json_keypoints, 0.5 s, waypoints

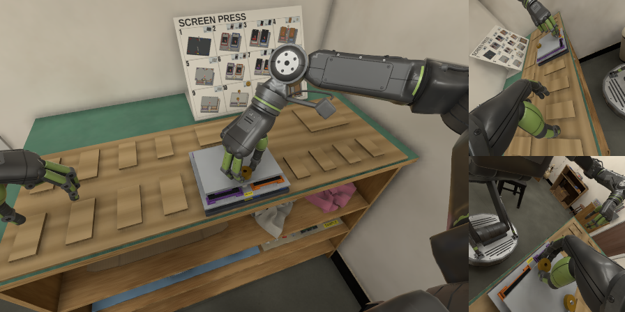R 394 -153 86, 0 0 -100, -35 94 0, 24, tips 15 28 124, 24 66 125, 6 67 125, -10 43 56, -22 42 51. L 420 222 106, 0 0 -100, -35 93 0, 70, tips 15 -5 125, 24 -89 125, 6 -90 125, -10 -40 66, -22 -39 59. Base. Head -19 46. Camera 98 -26 464, 66 -23 -72, -32 -95 0
{"right": {"points": [393.9, -153.3, 205.8, 401.8, -173.4, 85.7, 386.6, -132.5, 85.8], "thumb": [15.0, 27.9, 124.0], "index": [24.0, 66.1, 124.9], "middle": [5.9, 66.9, 125.2], "ring": [-9.7, 42.7, 55.7], "little": [-21.8, 41.7, 50.7]}, "left": {"points": [420.1, 221.6, 226.2, 403.7, 263.6, 106.3, 435.5, 179.8, 106.1], "thumb": [15.2, -4.6, 124.6], "index": [23.9, -89.0, 125.4], "middle": [6.5, -89.6, 125.0], "ring": [-9.8, -40.0, 65.8], "little": [-21.5, -39.2, 59.3]}, "base": [0.0, 0.0, 0.000], "head": [-0.330, 0.801]}

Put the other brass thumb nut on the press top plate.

{"right": {"points": [394.4, -153.0, 198.0, 399.9, -166.9, 78.0, 389.5, -138.6, 78.1], "thumb": [15.0, 29.8, 123.5], "index": [24.0, 65.7, 124.3], "middle": [5.9, 65.9, 124.7], "ring": [-10.0, 42.6, 55.7], "little": [-21.2, 40.9, 51.4]}, "left": {"points": [420.1, 221.5, 226.2, 403.8, 263.5, 106.3, 435.6, 179.7, 106.1], "thumb": [15.4, -4.9, 124.3], "index": [23.9, -89.3, 125.4], "middle": [6.5, -89.9, 124.9], "ring": [-9.8, -40.1, 65.4], "little": [-21.4, -39.2, 59.3]}, "base": [-0.1, -0.1, 0.000]}
